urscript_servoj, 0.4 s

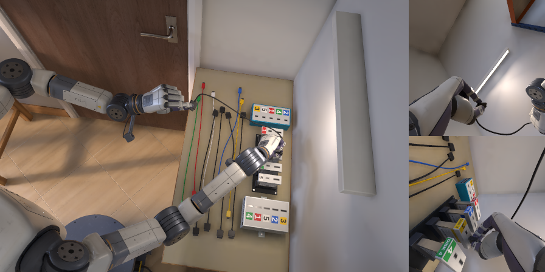R joints 42 22 14 65 10 -57 -60, 717 -548 928, 27 -63 -73, 92 38 1, 3, tips 12 38 124, 17 55 125, 4 55 125, -10 40 61, -21 40 56. L joints 86 9 -98 84 -69 -32 140, 605 -231 1165, 58 -77 -27, 2 35 -94, 0, tips 17 -35 124, 17 -53 126, 7 -45 63, -10 -43 56, -22 -42 51. Torso joints 701. Base. Camera 207 -480 2000, 37 17 -91, 50 -86 4
servoj([0.7270, 0.3875, 0.2393, 1.1432, 0.1740, -0.9868, -1.0515]) # right
rq_move(248) # right
set_thumb([0.012, 0.038, 0.124]) # right
set_index([0.017, 0.055, 0.125]) # right
set_middle([0.004, 0.055, 0.125]) # right
set_ring([-0.010, 0.040, 0.061]) # right
set_little([-0.021, 0.040, 0.056]) # right
servoj([1.4969, 0.1640, -1.7111, 1.4645, -1.1975, -0.5638, 2.4511]) # left
rq_move(255) # left
set_thumb([0.017, -0.035, 0.124]) # left
set_index([0.017, -0.053, 0.126]) # left
set_middle([0.007, -0.045, 0.063]) # left
set_ring([-0.010, -0.043, 0.056]) # left
set_little([-0.022, -0.042, 0.051]) # left
set_torso([0.701])
set_base([0.000, 0.000, 0.0000])

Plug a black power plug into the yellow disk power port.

servoj([0.6920, 0.3866, 0.2447, 1.1212, 0.1822, -0.9380, -1.0547]) # right
rq_move(255) # right
set_thumb([0.019, 0.072, 0.105]) # right
set_index([0.020, 0.036, 0.117]) # right
set_middle([0.005, 0.039, 0.115]) # right
set_ring([-0.010, 0.041, 0.057]) # right
set_little([-0.021, 0.041, 0.053]) # right
servoj([1.4951, 0.1638, -1.7119, 1.4640, -1.1997, -0.5651, 2.4520]) # left
set_thumb([0.020, -0.056, 0.116]) # left
set_index([0.021, -0.032, 0.116]) # left
set_little([-0.021, -0.042, 0.051]) # left
set_base([0.000, 0.000, 0.0005])
